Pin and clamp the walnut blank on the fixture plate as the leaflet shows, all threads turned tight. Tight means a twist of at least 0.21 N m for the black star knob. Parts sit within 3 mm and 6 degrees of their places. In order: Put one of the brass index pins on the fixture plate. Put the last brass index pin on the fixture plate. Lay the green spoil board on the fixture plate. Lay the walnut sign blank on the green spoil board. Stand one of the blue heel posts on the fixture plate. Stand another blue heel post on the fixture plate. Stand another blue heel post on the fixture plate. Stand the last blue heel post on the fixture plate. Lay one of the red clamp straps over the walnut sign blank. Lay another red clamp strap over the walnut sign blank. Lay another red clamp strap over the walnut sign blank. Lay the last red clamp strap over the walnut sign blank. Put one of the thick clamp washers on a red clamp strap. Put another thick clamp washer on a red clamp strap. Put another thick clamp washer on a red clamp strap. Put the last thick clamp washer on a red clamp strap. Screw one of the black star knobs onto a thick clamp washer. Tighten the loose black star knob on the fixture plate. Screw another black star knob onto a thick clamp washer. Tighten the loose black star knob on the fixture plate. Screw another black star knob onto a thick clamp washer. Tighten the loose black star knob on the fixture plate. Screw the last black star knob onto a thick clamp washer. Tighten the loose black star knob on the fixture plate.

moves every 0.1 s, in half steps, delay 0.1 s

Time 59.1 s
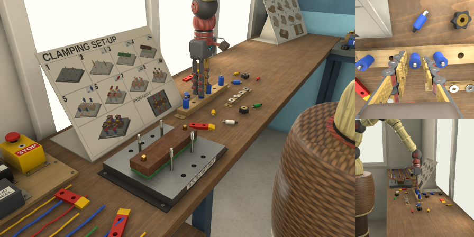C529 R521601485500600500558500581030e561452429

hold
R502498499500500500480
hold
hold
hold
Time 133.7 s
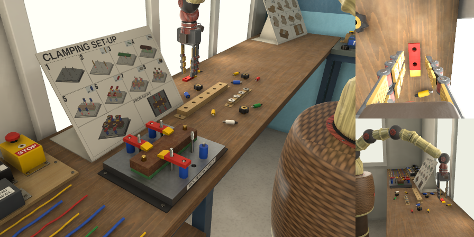C529 R511607545500600500420500560040e555489462

R501516497501502502500
R501506497
R500500496
hold
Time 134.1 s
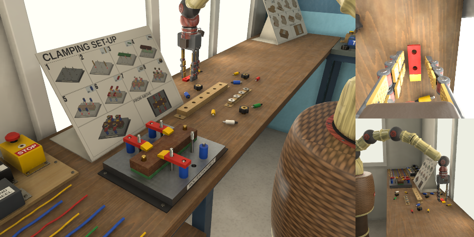C529 R511610545500600500420500561040e555490462

hold
R501496497500500500472
hold
R501496497
hold
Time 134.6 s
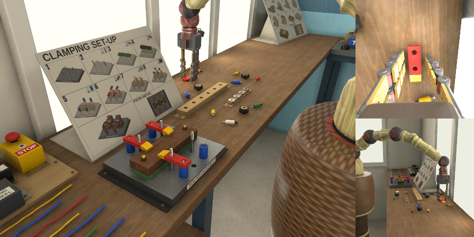C529 R511610545500600500420500561040e555491462

hold
hold
hold
hold
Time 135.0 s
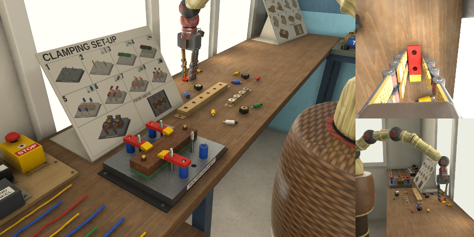C529 R511610545500600500420500561024e555491462

hold
hold
hold
hold
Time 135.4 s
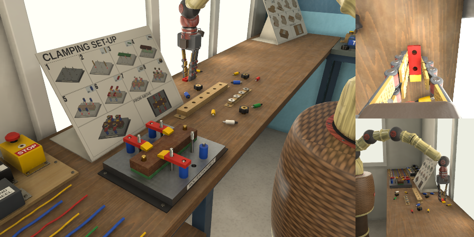C529 R511610545500600500420500561023e555491462

R501490497
R500482496
R499458494500498500500
R500434487
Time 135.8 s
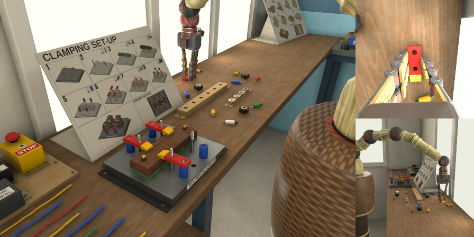C529 R511609545500600500420500561023e555490462

R499412465502492499500
R502406437500486500500
R498412410499480498500
R498430391499474498500
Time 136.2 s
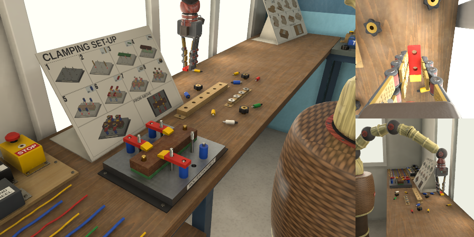C529 R511594539499600501417499556023e557475455

R497450378499468498500
R499464375497464499500
R500474370497460499500
R499482368497458499500
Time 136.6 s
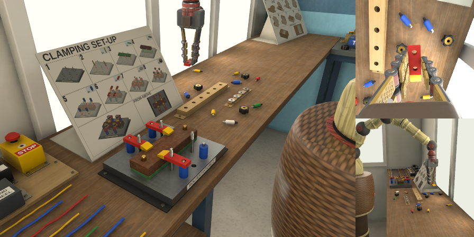C529 R511582511500600501406499533023e561453434

R498488367497456499500
R498492367497454499500
R499496368497452499500
R499498368497452499500
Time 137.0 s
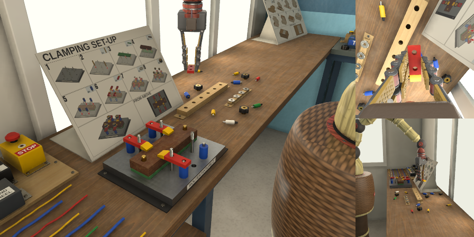C529 R511580487500600501400500506023e563445421

R499498368497452499500
R500498370497452499500
R500498370497452499500
R501498369498452501500
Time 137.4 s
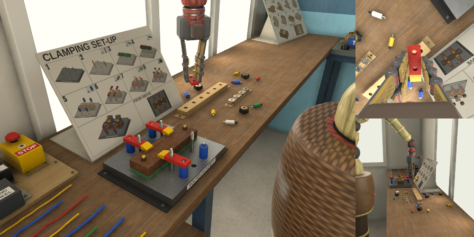C529 R511580460500600501404500471023e566437406

R500498370498454501500
R501498369497456499500
R500498370497458499500
R500498370496462500500
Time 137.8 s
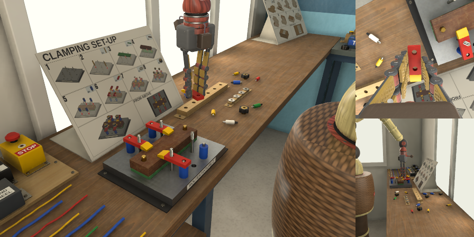C529 R512580429501600501421501438023e572432389

R499500375496466502500
R502504385496470502500
R502512409497478499500
R502520437497486499500
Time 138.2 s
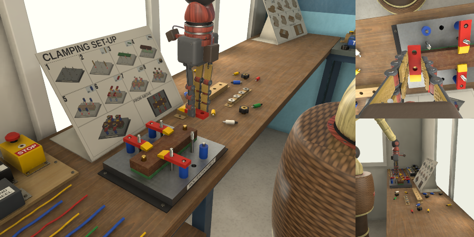C529 R512581406500600501437501423023e575430382

R498518468
R501512488
hold
R504500498
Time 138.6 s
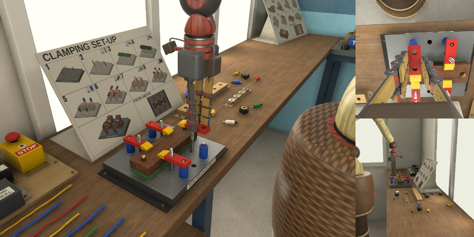C529 R512585398501600500441500419023e572432380

hold
hold
hold
hold
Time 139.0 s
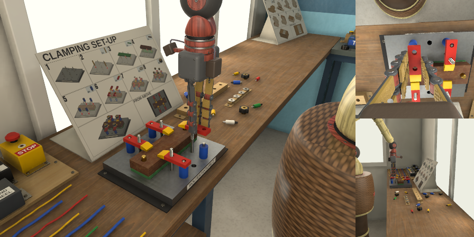C529 R512585397501600500441500419023e572432380

R503496503
R504496505
hold
hold
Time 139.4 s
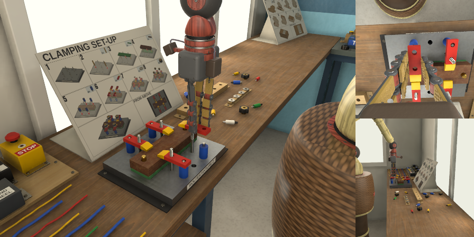C529 R512585398501600500441500419023e572432380

hold
R504498500
R505502502
R503506503498500501500
R503508503
R503508501
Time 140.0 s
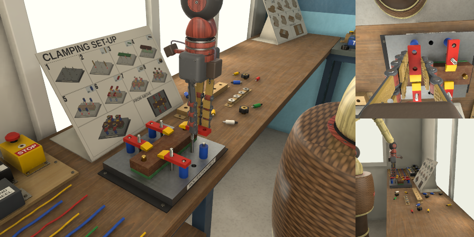C529 R512587398501600499441500419023e571432381

R503508501
R503508501
R503508501
R503508501
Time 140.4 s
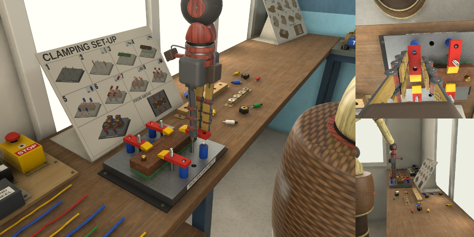C529 R512589398501600499441500419023e569433381

R504508500
R504508498
R502508499
R503506501
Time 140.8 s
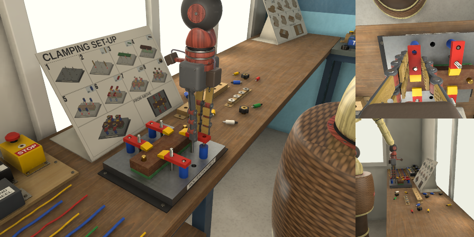C529 R512592398501600499441500419023e567435382

R503506501
R504508500
R504508498
R502508499
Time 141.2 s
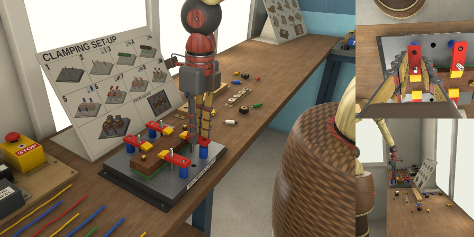C529 R513594398501600499441500419023e565436383

R503508501
hold
R503496501
hold
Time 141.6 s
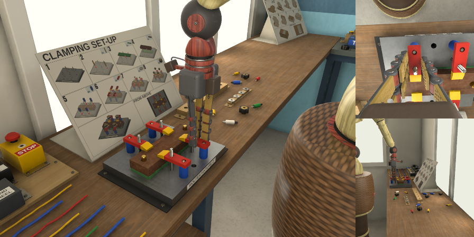C529 R512595398500600499441500419023e564436383

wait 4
R504498498500500500511
hold
hold
hold
R503496501
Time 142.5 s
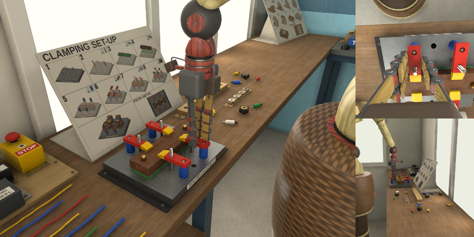C529 R512596398501600499441500419028e564436383

hold
hold
hold
R504492500
R504484500
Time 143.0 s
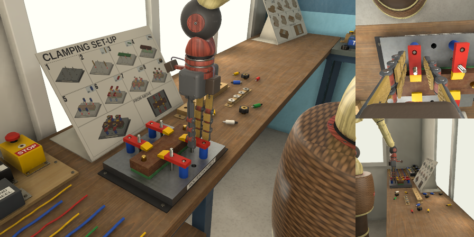C529 R512595398501600499441500419034e564436383

R503468501
R503454503
R509448516500504500500
R520454535500510500504
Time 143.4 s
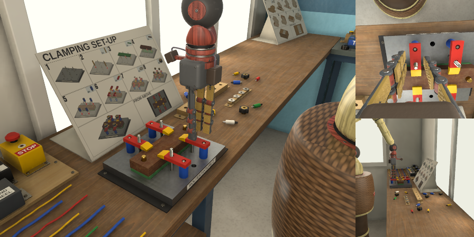C529 R513587400500600499441500420034e571432381

R534470564500518500500
R547486588500528500500
R555496605500536500500
R559498609502542499500
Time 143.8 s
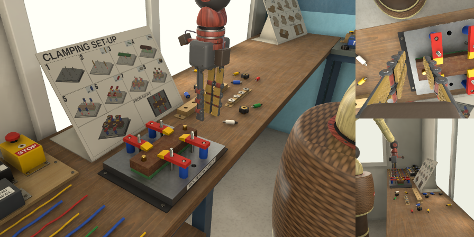C529 R521583417500600498426498432038e577431386

R561498613502546499500
R563498612504550498500
R564498614504552498500
R562498615503554497500
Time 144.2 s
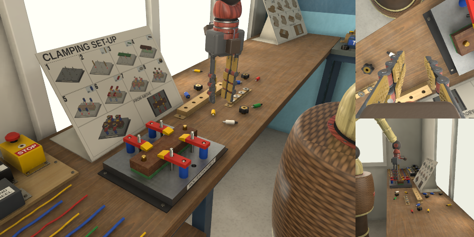C529 R533584441499600498407498462038e579432395

R562498615501556497500
R559498614504556498500
R561498613504554498500
R561498613504554498500
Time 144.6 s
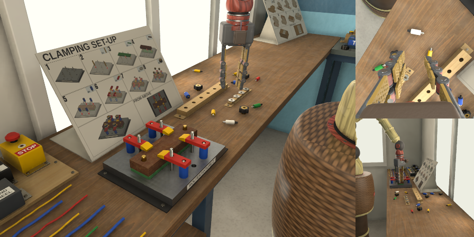C529 R544583462499600499400499497038e580434404

R562500615504554498500
R559502614501550497500
R558508612501546497500
R557518610504542498500
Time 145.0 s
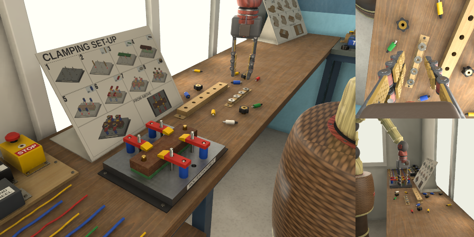C529 R556584486499600498406500533038e583438417

R553534601504536498500
R547546586504530498500
R530554556504520498500
R516552530504510498500
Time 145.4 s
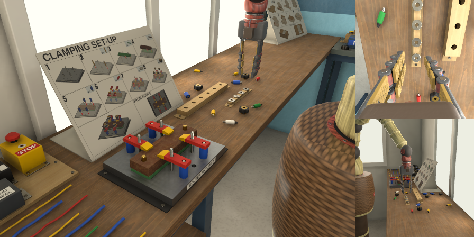C529 R566594508499600499417500556038e586449436

R504536509
R500516500
R499502498
hold
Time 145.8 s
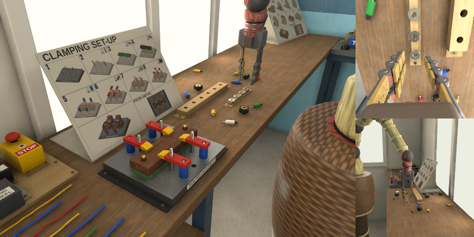C529 R567599509500600500418500557038e585452439

hold
R499498498
hold
R497498495
R497496495
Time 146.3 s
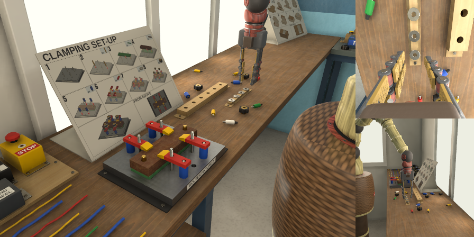C529 R567600509500600500418500557038e585453440

hold
hold
hold
R499504498
R499512498
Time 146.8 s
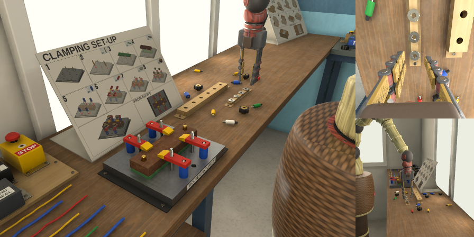C529 R567600509500600500418500557038e585452439

R501526497500502500500
R501534497
R500528496
R500514496
